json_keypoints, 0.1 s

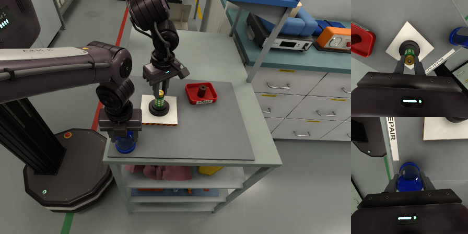R 428 -190 908, 0 0 -100, 100 9 0, 57. L 529 -31 963, 0 0 -100, -79 -61 0, 24. Base. Camera 530 -503 1436, 9 61 -79, 99 0 11
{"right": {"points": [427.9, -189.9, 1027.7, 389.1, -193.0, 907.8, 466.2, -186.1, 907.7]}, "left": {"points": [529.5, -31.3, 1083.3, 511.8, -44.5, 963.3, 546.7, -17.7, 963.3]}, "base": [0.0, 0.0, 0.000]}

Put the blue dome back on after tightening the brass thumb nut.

{"right": {"points": [428.5, -189.8, 1027.6, 393.7, -192.7, 907.7, 462.8, -186.4, 907.6]}, "left": {"points": [528.9, -31.5, 1081.5, 512.4, -34.0, 961.6, 544.9, -28.2, 961.5]}, "base": [0.0, 0.1, 0.000]}
